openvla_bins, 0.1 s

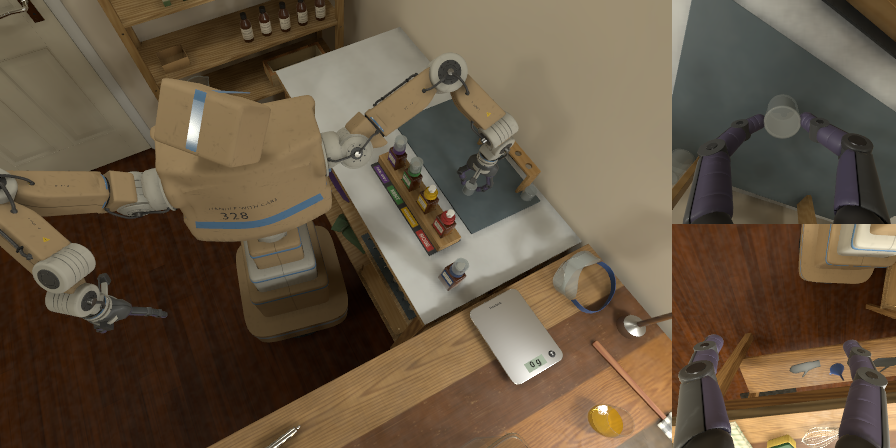R -510 245 953, 1 43 90, 97 -23 10, 126, tips 0 -74 146, 0 74 147. L 450 -131 1262, 1 43 90, -85 -47 23, 34, tips 0 24 146, 0 -27 147. Base. Camera 1145, -1 -43 -90

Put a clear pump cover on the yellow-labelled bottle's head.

128 128 128 128 128 128 255 128 128 128 128 128 128 124 122 111 127 129 129 37 128 128 128 128 128 128 128 128 128
